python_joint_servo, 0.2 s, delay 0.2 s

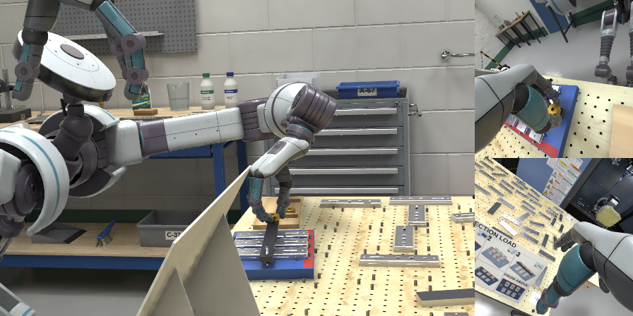R joints 32 116 32 52 112 -92 -22, 562 -810 443, 0 0 -100, 100 0 0, 119, tips 21 -14 152, 30 130 154, 6 130 155. L joints 130 33 -81 99 128 -83 -64, 635 -21 71, 1 -2 -100, 67 74 0, 19, tips 21 -38 152, 34 -77 155, 8 -78 154. Torso joints 272. Camera 945 -1650 521, -22 96 -19, 97 22 -6
right.servo_j([0.557, 2.020, 0.564, 0.903, 1.960, -1.614, -0.386])
right.gripper.move(0.119)
right.move_thumb(0.021, -0.014, 0.152)
right.move_index(0.030, 0.130, 0.154)
right.move_middle(0.006, 0.130, 0.155)
left.servo_j([2.273, 0.570, -1.415, 1.727, 2.230, -1.446, -1.125])
left.gripper.move(0.019)
left.move_thumb(0.021, -0.038, 0.152)
left.move_index(0.034, -0.077, 0.155)
left.move_middle(0.008, -0.078, 0.154)
torso.move(0.272)

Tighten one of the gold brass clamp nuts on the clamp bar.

right.servo_j([0.562, 2.020, 0.563, 0.908, 1.958, -1.615, -0.382])
left.servo_j([2.282, 0.395, -1.431, 1.569, 2.288, -1.863, -1.686])
left.gripper.move(0.004)
left.move_thumb(0.024, -0.058, 0.146)
left.move_index(0.032, -0.065, 0.151)
left.move_middle(0.008, -0.068, 0.150)
